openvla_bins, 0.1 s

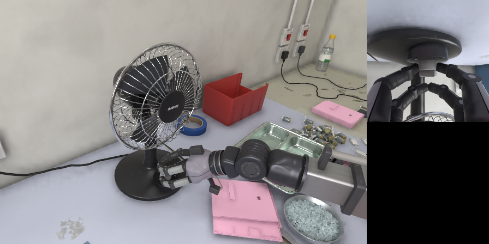R -51 126 715, -84 17 52, -39 48 -79, 24, tips 18 -20 147, 18 20 146, -18 6 141, -18 -6 141. Camera 560, 6 -84 -54

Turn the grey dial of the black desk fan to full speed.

128 128 129 127 140 136 20 128 128 128 128 128 128 128 128 128 128 128 128
